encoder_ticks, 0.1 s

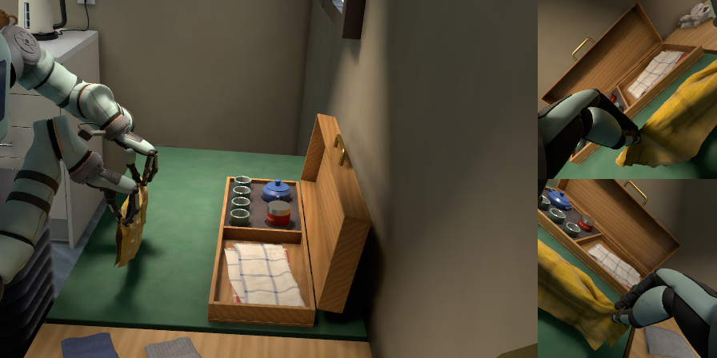R joints 34 33 -32 142 68 -137 110, 401 -119 937, 10 11 -99, 99 1 10, 0, tips 13 28 106, 18 41 105, 3 41 107. L joints 48 31 -48 136 72 -142 131, 401 56 937, 10 -10 -99, -100 0 -10, 0, tips 10 -30 105, 14 -41 105, 4 -40 105. Torso joints 238. Base. Camera 630 -1145 1483, 3 92 -40, 100 0 8
2432,2422,1683,3663,2817,492,3305,0,13,28,106,18,41,105,3,41,107,2598,2399,1500,3597,2871,429,3533,0,10,-30,105,14,-41,105,4,-40,105,238,0,0,2048

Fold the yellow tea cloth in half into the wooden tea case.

2401,2427,1666,3659,2795,519,3292,0,14,47,99,17,33,102,4,33,103,2572,2398,1477,3593,2843,451,3524,0,14,-48,98,16,-30,100,4,-35,102,238,0,0,2048
